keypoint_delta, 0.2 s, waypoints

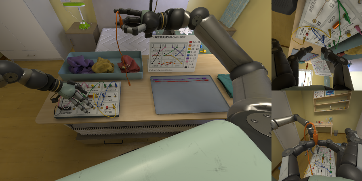R -57 183 434, -97 0 -25, -25 0 97, 5, tips 0 -13 129, 23 82 143, 0 9 130, -23 82 143. L -288 508 333, 44 86 25, -49 0 87, 23, tips 0 21 145, 23 -101 130, 0 -19 147, -23 -103 129. Base. Head -19 54. Camera 684, 0 81 58, 100 0 0

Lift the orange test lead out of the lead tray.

R446493490499499505501499495t500503499i500501500m500495498r500500500 L500500500502500496497500503t500500500i500499499m500500500r500501500 B500500500 E500500
